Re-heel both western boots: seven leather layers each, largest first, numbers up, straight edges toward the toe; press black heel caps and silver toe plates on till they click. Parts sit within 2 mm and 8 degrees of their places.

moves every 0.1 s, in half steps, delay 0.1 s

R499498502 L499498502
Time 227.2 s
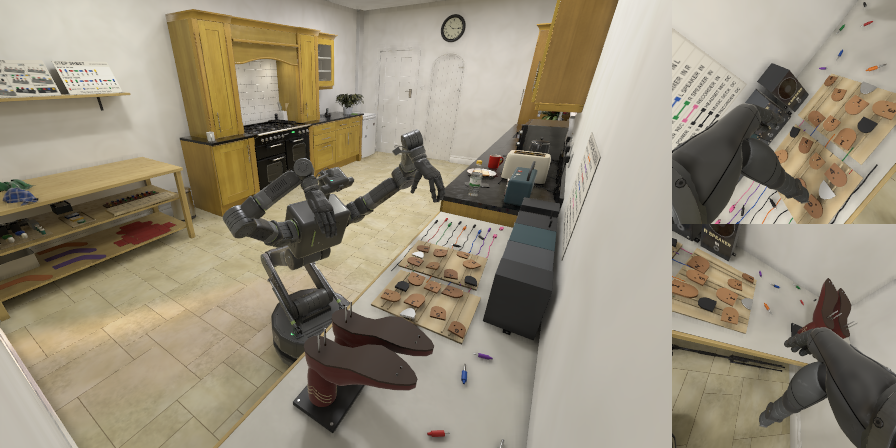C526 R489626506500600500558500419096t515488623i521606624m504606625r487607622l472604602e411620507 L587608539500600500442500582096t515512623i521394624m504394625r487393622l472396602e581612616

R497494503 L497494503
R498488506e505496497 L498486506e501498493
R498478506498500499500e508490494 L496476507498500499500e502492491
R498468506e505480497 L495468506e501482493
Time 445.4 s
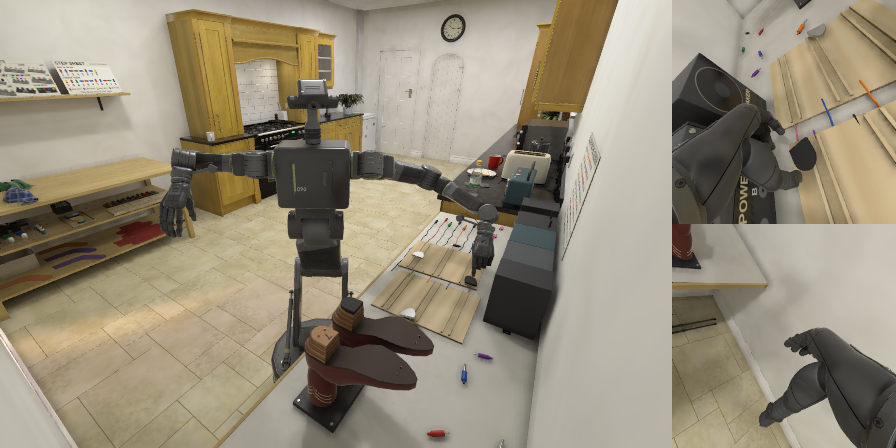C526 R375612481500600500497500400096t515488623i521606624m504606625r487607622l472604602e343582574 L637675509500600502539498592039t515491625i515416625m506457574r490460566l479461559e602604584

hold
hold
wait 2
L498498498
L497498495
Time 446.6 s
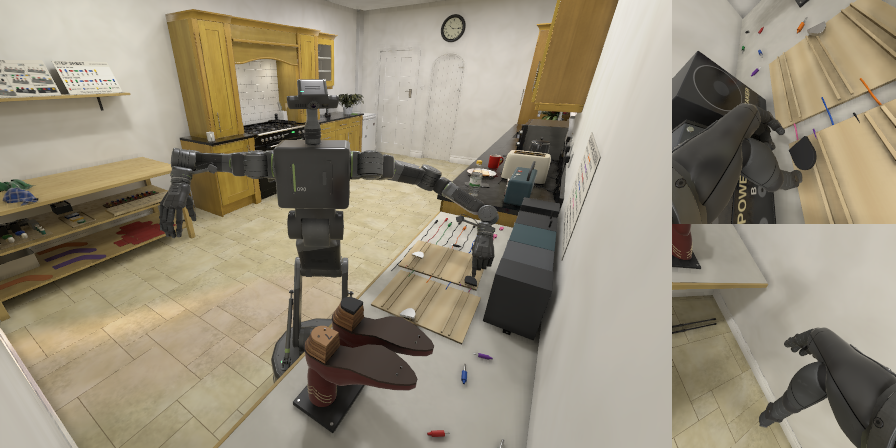C526 R375612481500600500497500400096t515488623i521606624m504606625r487607622l472604602e343582574 L637675509500600502539498592039t515491625i515416625m506457574r490460566l479461559e602604584

L498538498500502500500
L501546496
L501542496500502498500
L500532498
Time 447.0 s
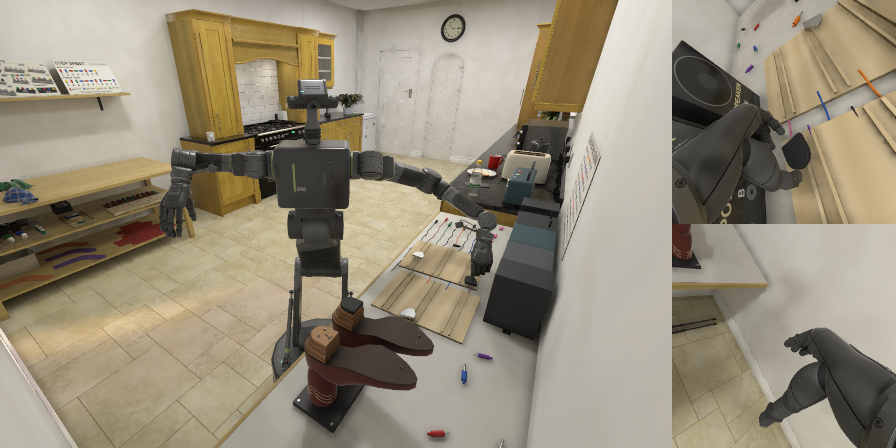C526 R375612481500600500497500400096t515488623i521606624m504606625r487607622l472604602e343582574 L637683509500600502540498592039t515491625i515416625m506457574r490460566l479461559e602607582

L500522500
L498510500
L498504500
hold
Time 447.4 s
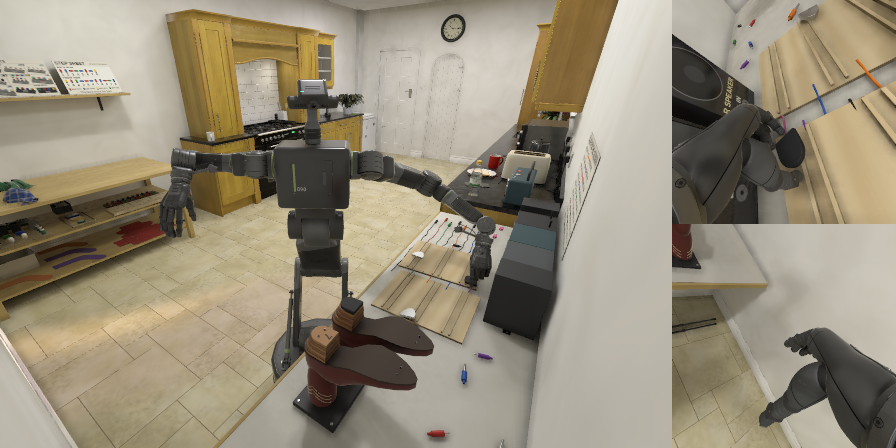C526 R375612481500600500497500400096t515488623i521606624m504606625r487607622l472604602e343582574 L637687509501600502540498591039t515491625i515416625m506457574r490460566l479461559e602609580

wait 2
Lt500495500i500506500
Lt500490500i500512500
Lt500489500i500512500
Lt500491500i500505500
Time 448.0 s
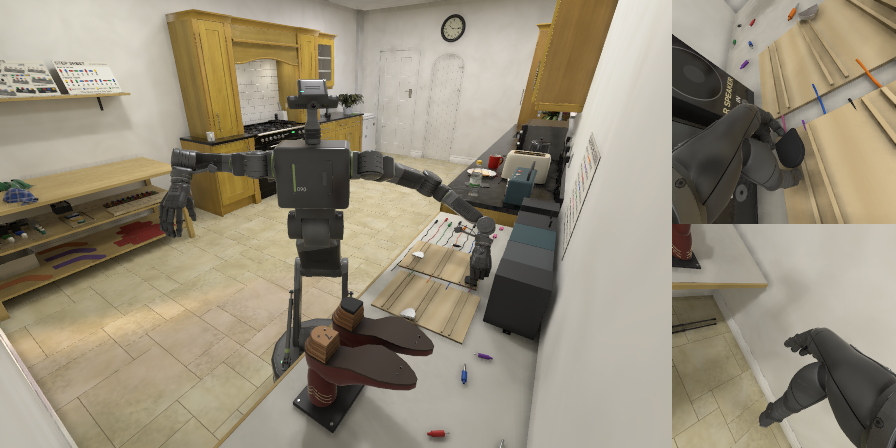C526 R375612481500600500497500400096t515488623i521606624m504606625r487607622l472604602e343582574 L637687509501600502540498591032t515486625i515421625m506457574r490460566l479461559e602609580

Lt501499500i501503500
Lt501495499i501507499m500500498r500500498l500500499
Lt501492498i502511498m500500497r500500497l501500497
Li501510499m500500497
L497486495t500489499i501511499m500500497r500500497
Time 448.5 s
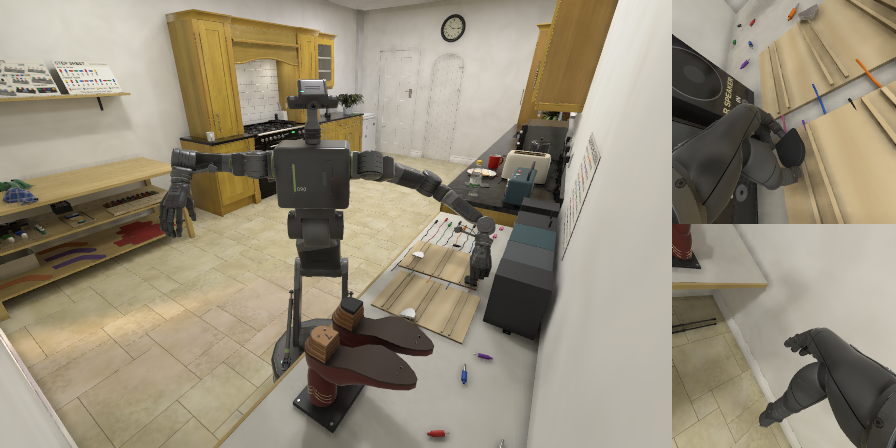C526 R375612481500600500497500400096t515488623i521606624m504606625r487607622l472604602e343582574 L637687509501600502540498591030t515485624i515424625m506457573r490460564l479461558e602609580

L495468493m500500497r500500497l501500498
L480452476500496500500m500500497l500500498
L453446450500492500500m500500497r500500497l500500498
L431446428500488498500m500500497l500500498
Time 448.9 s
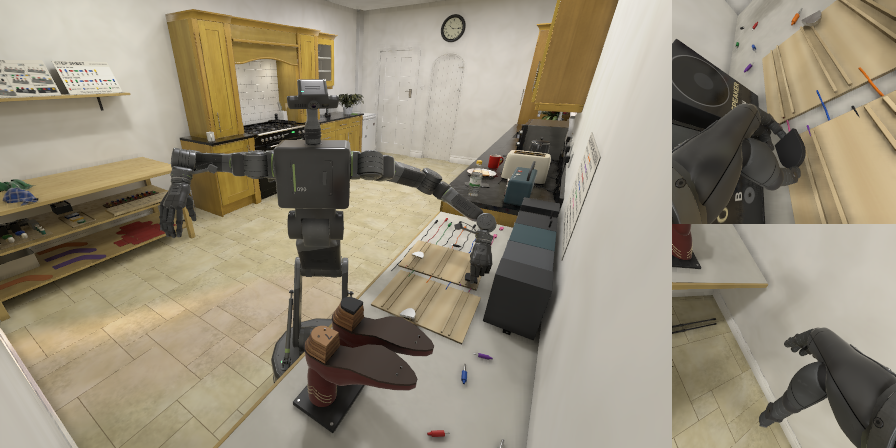C526 R375612481500600500497500400096t515488623i521606624m504606625r487607622l472604602e343582574 L636682507501600502539498592029t515485625i515424626m506456569r490460561l479461555e602606582

L419448414501484496500t501489498m500500497r500499497l500499498
L412448407501482496500e522458479
L410450408500482498500m500500497l500499498e524464467
L407450410500482498500m500499498r499499499e526468456
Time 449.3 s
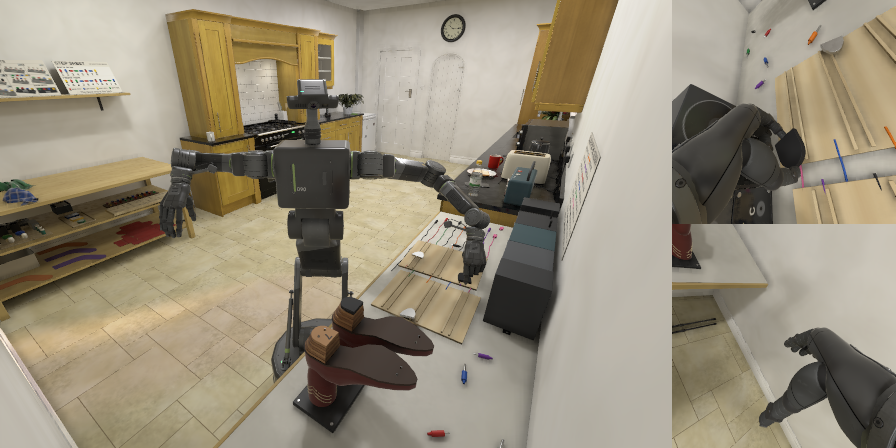C526 R375612481500600500497500400096t515488623i521606624m504606625r487607622l472604602e343582574 L620671491503600503529496595029t515485624i515424626m506456565r490459558l479460553e605598580

L407450414500482498500e525474443
L405448413498482498500e525476431
L406448418498482498500i501511498m500499499r500499499l500499500e526466417
L402448419501482496500e525458399
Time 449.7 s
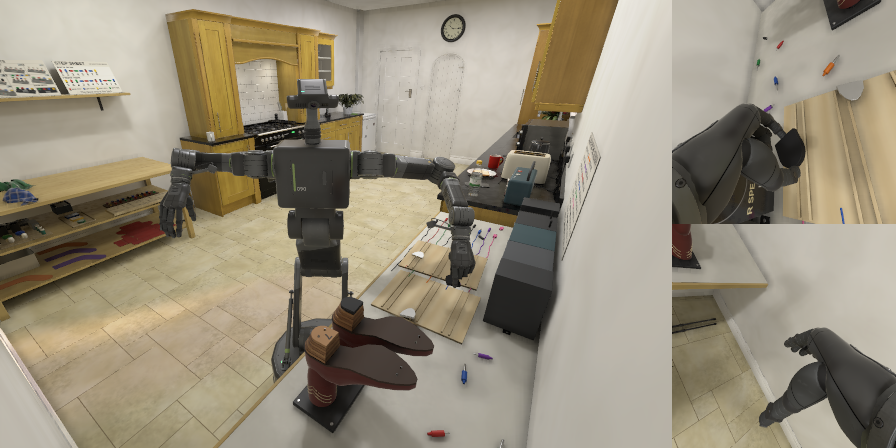C526 R375612481500600500497500400096t515488623i521606624m504606625r487607622l472604602e343582574 L601661473505600503517496598030t515485624i515424626m506456563r490458557l478459551e611592569

L397450422501480496500e518458387
L395450426498480498500
L396448432498482498500
L393448436500482498500
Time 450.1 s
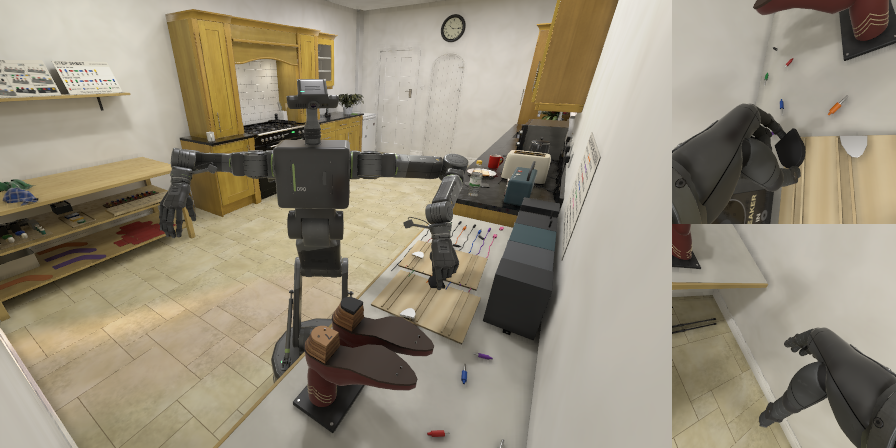C526 R375612481500600500497500400096t515488623i521606624m504606625r487607622l472604602e343582574 L579650457507600504504496600030t515485624i515424625m506455562r490458556l478458551e615583545

L388448439501482496500
L386448443501482496500
L385448447499482496500
L384450453498482498500e424448372
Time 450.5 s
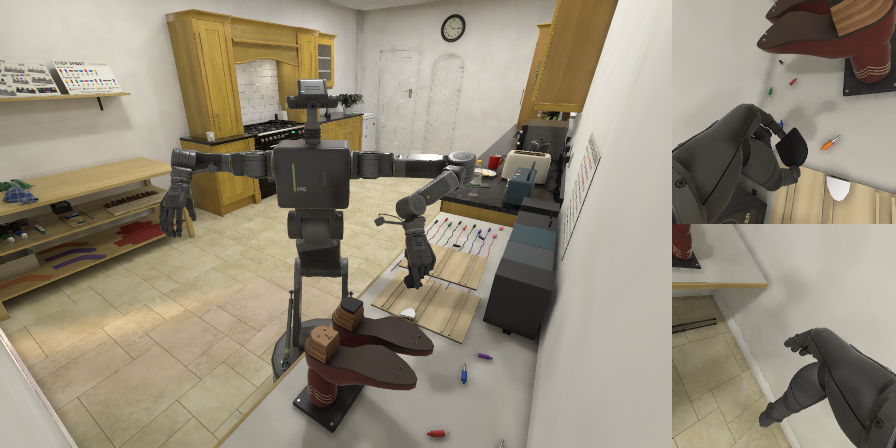C526 R375612481500600500497500400096t515488623i521606624m504606625r487607622l472604602e343582574 L554638443510599505490496599029t515484624i515425625m506455562r490458556l478458551e606571510

L381450458498482498500e407446377
L383448463499482496500e398450390
L380448466501482496500e389456401
L380454468501482496500e380462414
